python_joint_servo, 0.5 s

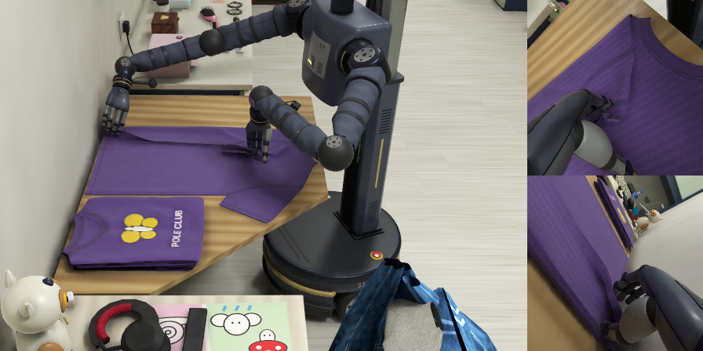R joints 66 26 -56 31 115 -61 -105, 740 -226 745, 41 19 -89, 13 96 26, 40, tips 15 19 124, 21 74 126, 4 74 125, -13 75 121, -28 77 109. L joints 63 46 -76 127 81 -82 -33, 352 125 763, 13 31 -94, 32 89 34, 96, tips 15 12 123, 21 -103 125, 4 -107 126, -13 -107 121, -28 -105 102. Torso joints 556. Base. Camera 1021 1668 1859, -33 -75 -57, -92 39 2
right.servo_j([1.159, 0.446, -0.981, 0.534, 2.009, -1.071, -1.832])
right.gripper.move(0.040)
right.move_thumb(0.015, 0.019, 0.124)
right.move_index(0.021, 0.074, 0.126)
right.move_middle(0.004, 0.074, 0.125)
right.move_ring(-0.013, 0.075, 0.121)
right.move_little(-0.028, 0.077, 0.109)
left.servo_j([1.108, 0.801, -1.322, 2.212, 1.413, -1.423, -0.570])
left.gripper.move(0.096)
left.move_thumb(0.015, 0.012, 0.123)
left.move_index(0.021, -0.103, 0.125)
left.move_middle(0.004, -0.107, 0.126)
left.move_ring(-0.013, -0.107, 0.121)
left.move_little(-0.028, -0.105, 0.102)
torso.move(0.556)
base.move(0.000, 0.000, 0.000)

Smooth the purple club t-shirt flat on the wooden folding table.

right.servo_j([1.180, 0.459, -1.050, 0.552, 2.064, -1.053, -1.815])
right.gripper.move(0.045)
right.move_thumb(0.017, 0.014, 0.126)
right.move_index(0.021, 0.075, 0.126)
right.move_ring(-0.013, 0.074, 0.122)
left.servo_j([1.147, 0.791, -1.293, 2.228, 1.463, -1.459, -0.542])
left.move_thumb(0.015, 0.012, 0.124)
left.move_index(0.021, -0.105, 0.124)
left.move_middle(0.004, -0.106, 0.125)
left.move_ring(-0.012, -0.106, 0.121)
left.move_little(-0.028, -0.104, 0.102)
